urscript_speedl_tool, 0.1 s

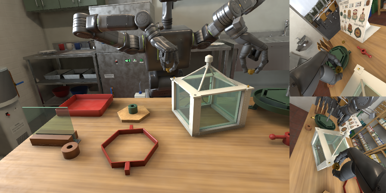R 93 183 729, 1 100 0, 80 -1 -60, 19, tips 16 29 124, 24 63 126, 6 63 125, -10 43 56, -22 42 51. L 389 184 624, 0 100 0, -97 0 25, 19, tips 14 -30 124, 24 -63 125, 6 -64 125, -10 -43 56, -22 -42 51. Base. Camera 399, -3 39 92, 100 7 0

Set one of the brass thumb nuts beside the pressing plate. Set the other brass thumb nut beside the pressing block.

speedl(in_tool([-0.061, -0.056, 0.027, 0.00, 0.01, 0.37]), a=5) # right
rq_move(244) # right
set_thumb([0.000, 0.000, 0.000]) # right
set_index([0.000, 0.000, 0.000]) # right
set_middle([0.000, 0.000, 0.000]) # right
set_ring([0.000, 0.000, 0.000]) # right
set_little([0.000, 0.000, 0.000]) # right
speedl(in_tool([-0.141, 0.004, 0.001, 0.00, 0.01, 0.70]), a=5) # left
rq_move(245) # left
set_thumb([0.000, 0.000, 0.000]) # left
set_index([0.000, 0.000, 0.000]) # left
set_middle([0.000, 0.000, 0.000]) # left
set_ring([0.000, 0.000, 0.000]) # left
set_little([0.000, 0.000, 0.000]) # left
set_base([0.000, 0.000, 0.00])
